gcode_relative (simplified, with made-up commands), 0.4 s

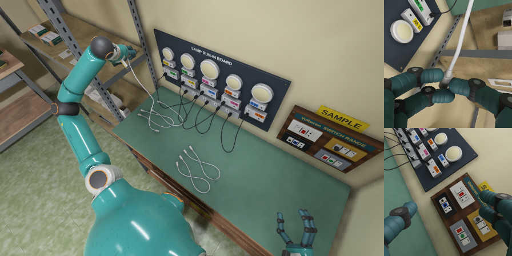R 381 -367 259, 80 60 7, 27 -46 85, 79, tips 0 -48 146, 12 47 147, -12 48 147. L 493 518 491, 55 46 -70, -82 45 -35, 0, tips 0 10 130, 12 -13 132, -12 1 127. Base. Camera 104 -205 1024, 40 39 -83, 61 -79 -7

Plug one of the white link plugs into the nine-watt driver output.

T1 G91 G1 X0.0 Y0.0 Z0.0 A0.0 B0.0 C0.0 S79.5
